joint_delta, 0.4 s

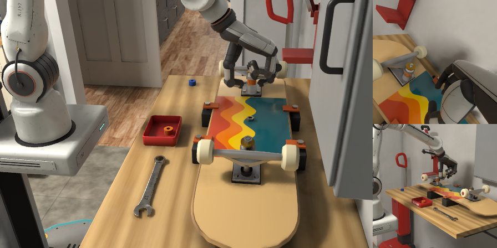R joints -4 6 110 0 33 -29, 643 76 122, 0 -8 -100, 95 30 -2, 21, tips 24 37 155, 24 97 156, 9 62 105, -14 57 93, -30 55 85. Torso joints 492. Base. Camera 647 -903 573, -16 85 -50, 99 16 -4

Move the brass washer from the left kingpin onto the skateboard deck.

R377507465147573923500t500500500i500500500m500500500r500500499l501500499 B500500500
